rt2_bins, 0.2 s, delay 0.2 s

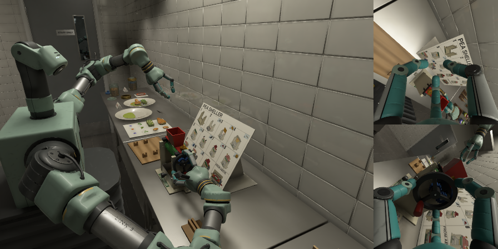R 454 -44 140, -3 100 0, 87 2 48, 84, tips 0 -51 146, 44 24 146, -42 25 145. L 527 327 329, 56 -11 -82, 83 -2 56, 36, tips 0 26 147, 22 -13 147, -22 -13 146. Base. Camera 152 -775 618, 37 86 -37, 92 -40 -2

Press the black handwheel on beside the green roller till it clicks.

0 128 122 128 128 128 128 131 128 126 129 131 129 130 125 130 130 128 129 128 128 128 128 191 128 128 128 128 128 128 128 128 128 128 128 128
